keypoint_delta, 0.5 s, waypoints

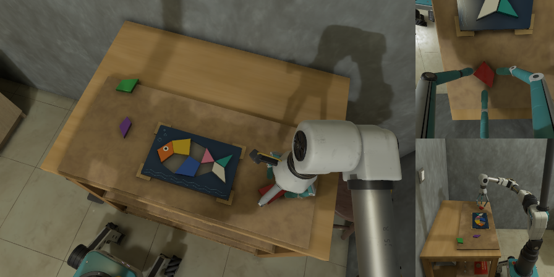R 183 675 159, -1 100 0, 75 0 66, 56, tips 0 -34 200, 30 17 200, -30 17 200. Base. Camera 734, 2 92 40, 100 -3 0

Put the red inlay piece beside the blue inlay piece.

R502532497498501498506501503t500500500i499499500m500500500 B500500500
